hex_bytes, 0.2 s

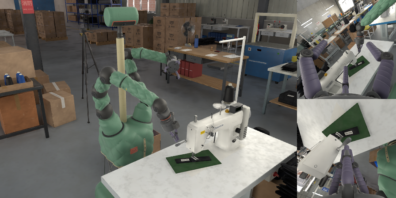R 157 732 1231, 40 91 12, -87 42 -26, 4. L 167 423 1557, -2 7 -100, -100 2 2, 102. Camera 913, 0 37 93, 100 0 0

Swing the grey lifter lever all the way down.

8488528D88017EB7DDEE3800800800800800800000
